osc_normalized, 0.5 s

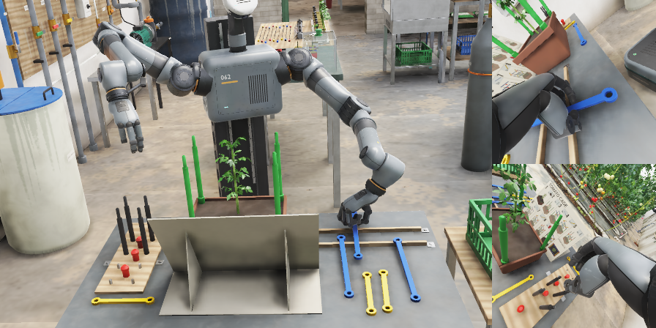R 496 -410 345, -2 1 -100, 99 17 -2, 29, tips 17 24 123, 26 70 125, 6 70 124, -13 40 67. L 622 219 13, 0 0 -100, 8 100 0, 3, tips 18 -31 107, 25 -58 109, 6 -44 75, -13 -40 66. Base. Camera 2014 -355 910, -90 16 -40, 21 97 -8

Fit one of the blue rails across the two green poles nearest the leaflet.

[0.000, 0.000, 0.000, 0.000, 0.000, 0.000, 0.38, 0.000, 0.000, 0.000, 0.000, 0.000, 0.000, 0.000, 0.000, 0.000, 0.000, 0.000, 0.000, -0.002, 0.004, 0.115, 0.000, 0.000, 0.000, 1.00, 0.005, -0.063, -0.024, -0.007, 0.060, -0.033, 0.000, -0.004, -0.032, 0.000, 0.000, -0.027, 0.000, 0.000, 0.000]
